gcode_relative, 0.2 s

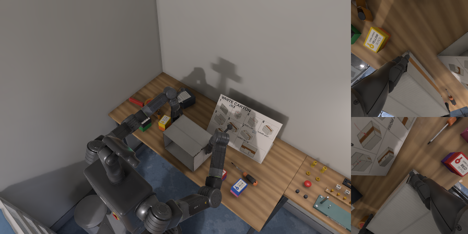R 573 -12 976, 4 91 -41, 12 -41 -91, 27, tips 56 104 74, 26 141 99, 4 151 104, -18 142 100, -40 122 87. L 589 154 975, -3 -92 -39, 8 -40 91, 28, tips 56 -104 74, 27 -142 98, 4 -152 103, -17 -144 99, -40 -122 86. Base. Camera -134 -522 2273, 42 45 -78, 70 -71 -3

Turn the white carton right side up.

T1 G91 G1 X-7.4 Y-16.0 Z-1.3 A1.9 B-6.9 C0.4 S23.7
T1 M100 (ring) -0.2 0.9 -0.1
T1 M100 (little) -0.2 0.8 -1.3
T2 G91 G1 X-9.6 Y15.8 Z-1.5 A-1.7 B-8.7 C0.0 S24.5
T2 M100 (index) -0.5 0.8 1.4
T2 M100 (little) -0.1 -1.2 -1.3
